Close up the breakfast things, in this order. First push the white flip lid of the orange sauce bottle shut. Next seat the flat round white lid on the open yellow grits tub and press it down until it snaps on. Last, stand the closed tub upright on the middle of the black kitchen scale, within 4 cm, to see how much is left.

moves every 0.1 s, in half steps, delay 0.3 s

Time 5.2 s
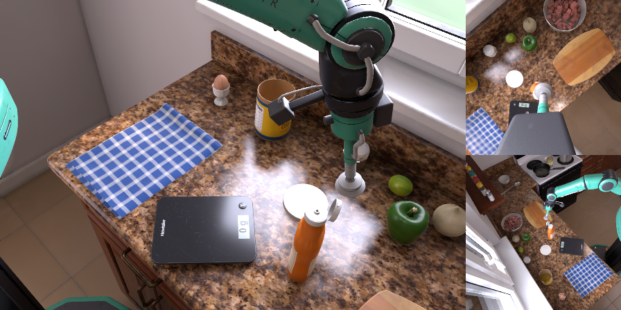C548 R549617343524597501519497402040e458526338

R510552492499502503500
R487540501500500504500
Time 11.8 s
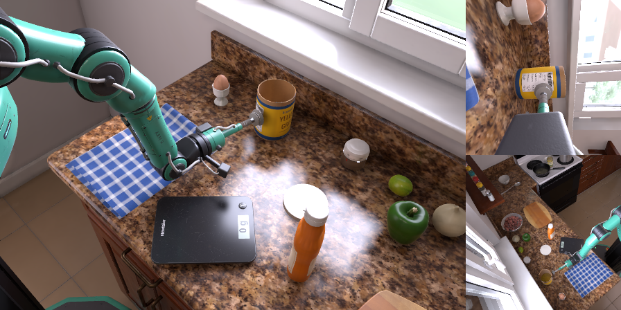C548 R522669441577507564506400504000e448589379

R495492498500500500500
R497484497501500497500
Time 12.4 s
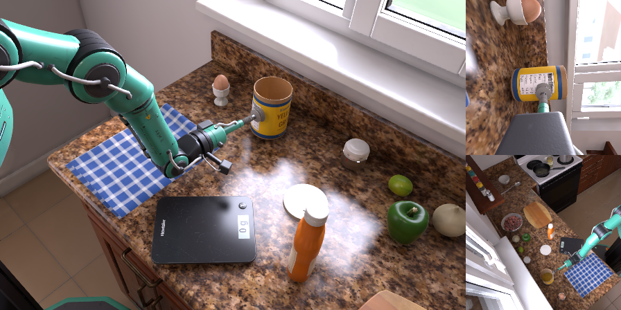C548 R522666441577506564505400504000e448588379

hold
hold
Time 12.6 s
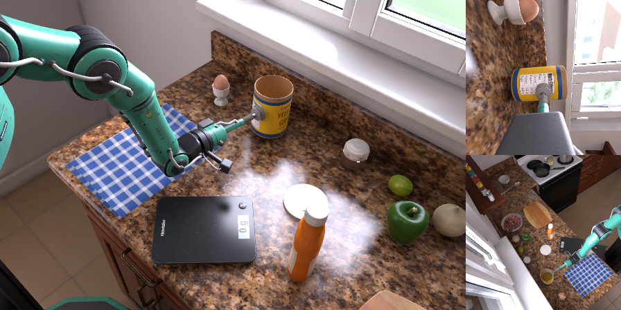C548 R522665441577506564504400504000e448587380

hold
hold
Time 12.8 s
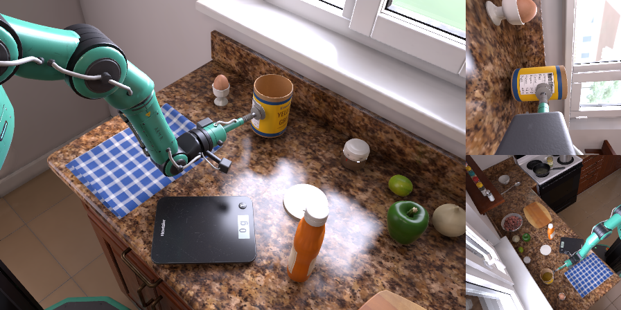C548 R522664441577505564504400503000e448587380

hold
R503502503
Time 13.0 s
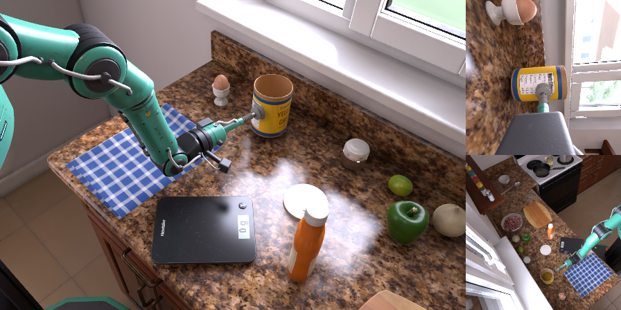C548 R522664441577505564504400503000e448587380

R505504507
hold
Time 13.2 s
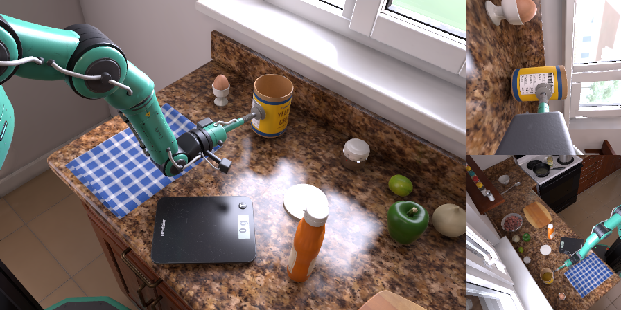C548 R522664441577505564504400503000e448587380

R504502505
hold
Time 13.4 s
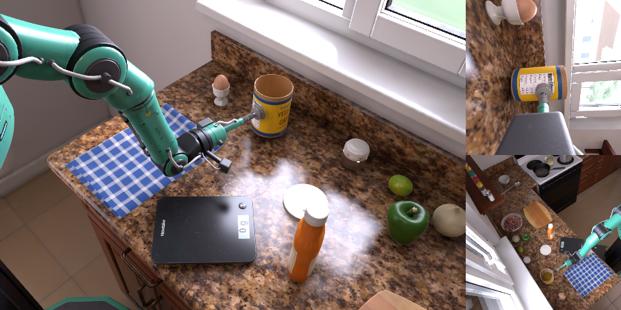C548 R522664441577505564504400503000e448587380

hold
R488500481500502500500
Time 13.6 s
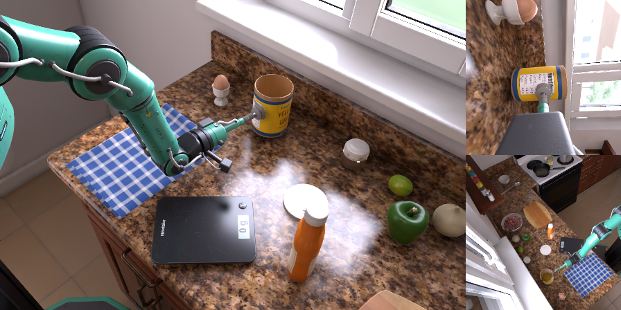C548 R523665441577505564504400503000e448588380

R472500458
R457502438500504500500
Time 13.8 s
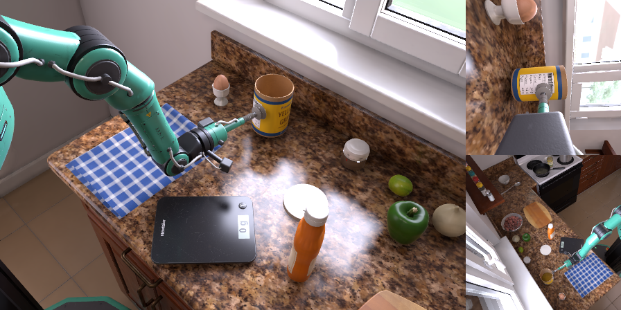C548 R523665441577505564504400503000e448588380

R450500427501506497500
R448502422501508497500
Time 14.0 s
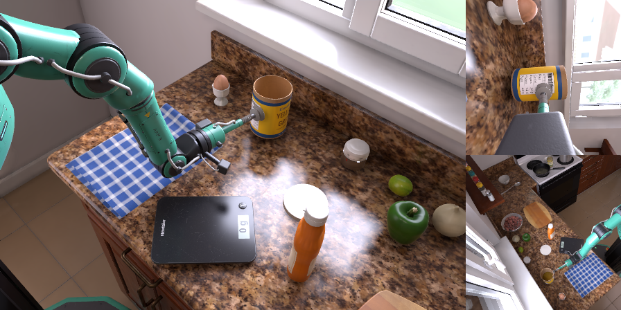C548 R520665437577506563505400503000e448585379

R450504426e507496491
R462516444500504500500e506510493
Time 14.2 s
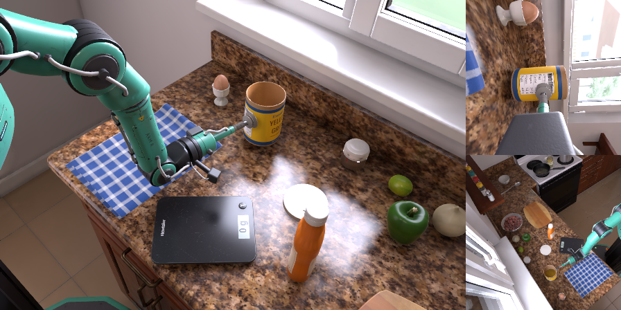C548 R515665431578506562505400503000e449584378

R478528468500504500500e496526491
R492524486
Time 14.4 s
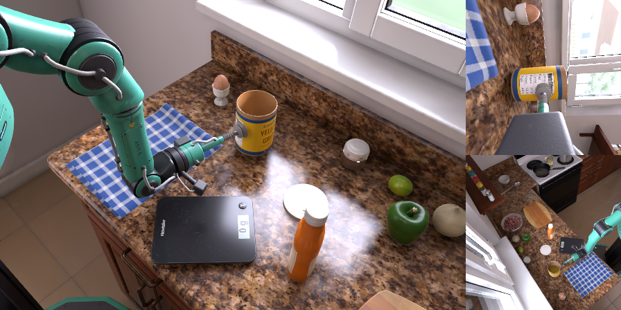C548 R509665422580505560504400503000e448583377

R499514498500500500530
hold
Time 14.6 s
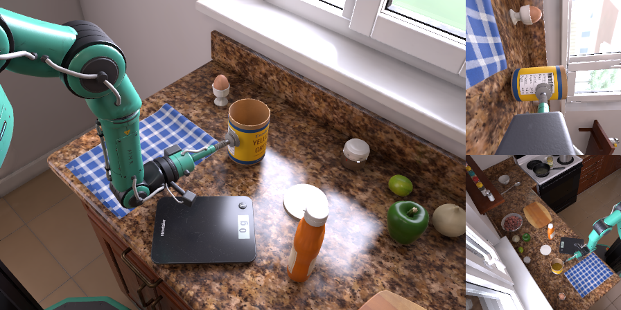C548 R505667417580505560504400503000e450583376

R503504501
hold
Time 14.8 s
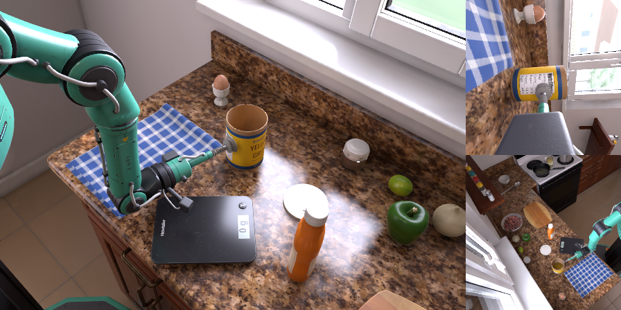C548 R504669416580505559504400503000e449586375

hold
hold
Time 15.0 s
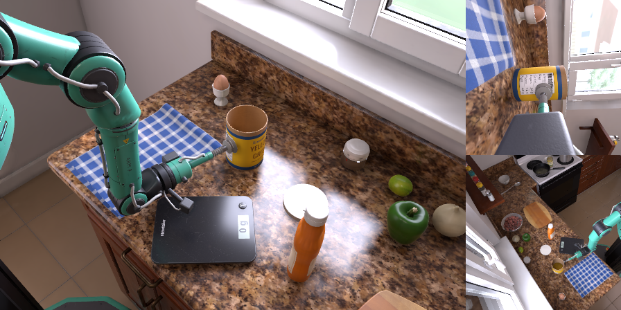C548 R505669416580505560504400503040e449587374

hold
hold
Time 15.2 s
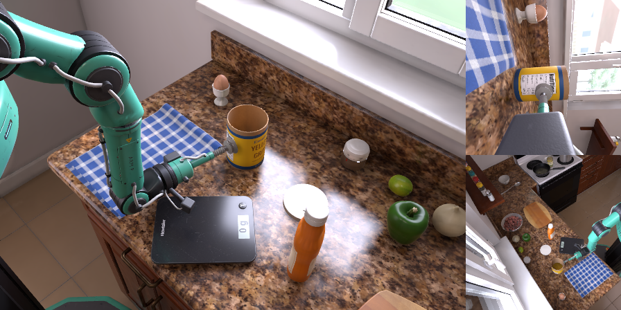C548 R505670417580505559504400503040e449587375

hold
hold
